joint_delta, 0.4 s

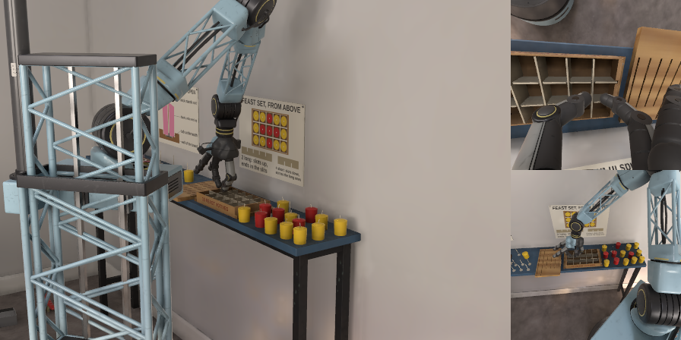R joints 51 45 50 120 -54 32 -15, 640 -78 66, 13 11 -99, 63 76 17, 14, tips 0 -20 175, 30 121 160, 0 17 178, -30 123 159. Torso joints 495. Camera -1497 -778 609, 94 26 -22, 26 -97 0

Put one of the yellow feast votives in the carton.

R429515518416539581509532t500483500i500503497m500517500r500502498
